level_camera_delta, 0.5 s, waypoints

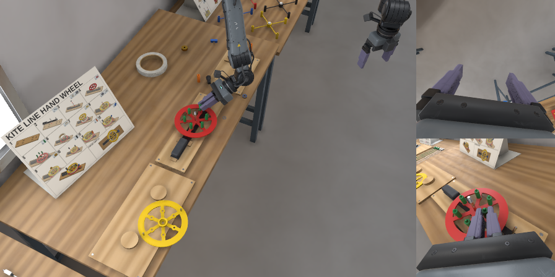R -28 1219 1054, -80 51 -32, -37 0 93, 11. L 595 980 1062, 0 100 0, 94 0 34, 94. Base. Camera 2097, 0 81 59, 100 0 0

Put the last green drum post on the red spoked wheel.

R499507501500500500489 B500500500
